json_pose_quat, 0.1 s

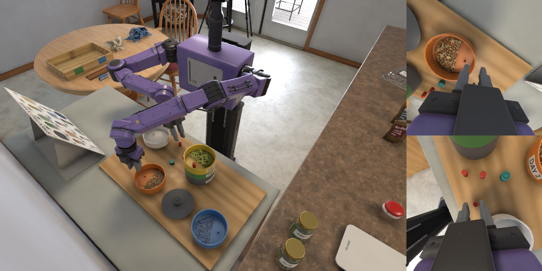R 380 35 73, 10 39 -92, 97 -26 0, 26. L 627 3 90, 0 0 -100, 25 -97 0, 26. Base. Camera 930 533 878, -57 -38 -73, -57 82 2
{"right": {"position": [0.380, 0.035, 0.073], "rotation": [0.126, -0.776, -0.596, -0.163], "gripper": 0.026}, "left": {"position": [0.627, 0.003, 0.090], "rotation": [0.002, -0.992, -0.128, -0.001], "gripper": 0.026}, "base": [0.000, 0.000, 0.000]}

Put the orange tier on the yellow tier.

{"left": {"position": [0.626, 0.002, 0.083]}}
